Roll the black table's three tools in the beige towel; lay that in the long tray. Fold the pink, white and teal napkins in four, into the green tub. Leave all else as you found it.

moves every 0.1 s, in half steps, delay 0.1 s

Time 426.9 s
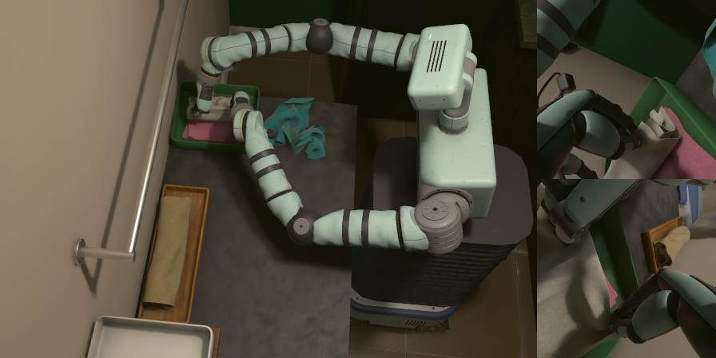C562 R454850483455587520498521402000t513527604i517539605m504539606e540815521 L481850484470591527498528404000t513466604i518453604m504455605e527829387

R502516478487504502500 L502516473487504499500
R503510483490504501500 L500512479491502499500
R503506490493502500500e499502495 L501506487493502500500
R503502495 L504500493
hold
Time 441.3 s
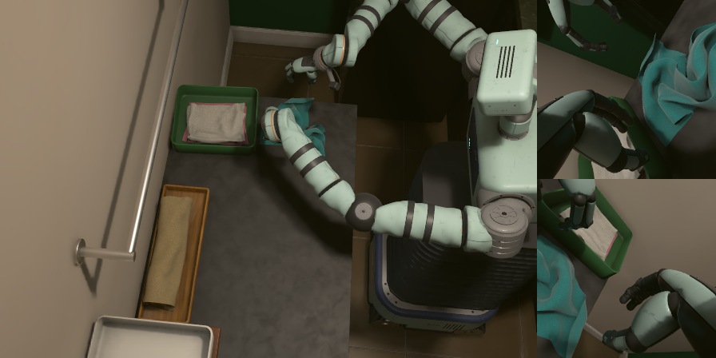C562 R528841504501599514404497528040t513513604i518565605m503566605e597797551 L503849468472596500496499400034t513484604i518437605m503438605e560816391

R509510501500532500500 L504508500
R509510501500534500500 L504508500500502500500
R509512501501534498500 L505508503
R509514501501532498500 L505508503
R509512501500532500500 L504508500
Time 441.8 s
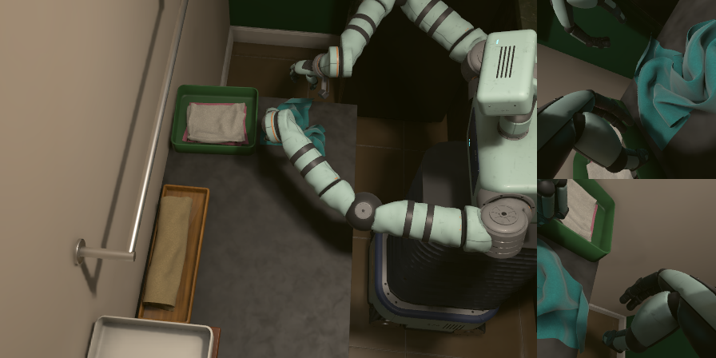C562 R530845505507599512418498557040t513513604i518565606m503566605e592795546 L504852469473596500495499400034t513484604i518437605m503438605e561818392

R509512501500532500500 L504508500
R510514499500532500500 L506508501
R509516501500534500500 L506510501501500498500
R507520500503534499500 L504512500
R507526500503532499500 L503516502
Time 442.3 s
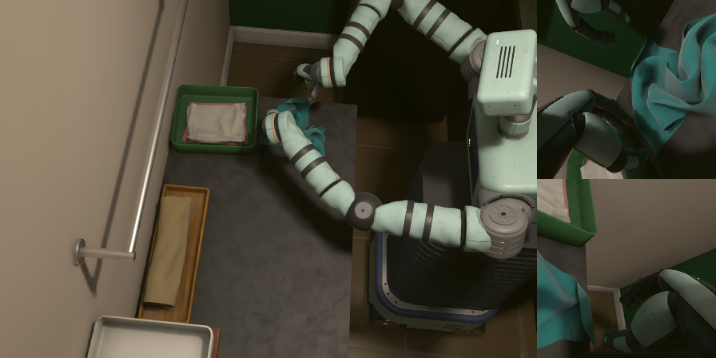C562 R532850505510599510440498580040t513513604i518565605m503566605e588793541 L504856470473596501496499400034t513484604i518437605m503438605e561819393

R506532497500526500500 L503522502499500497500
R505538499500520500500 L503526499
R504534500500512500500 L503522499
R504526498500506500500 L504518500501500498500
R504514498 L505508499
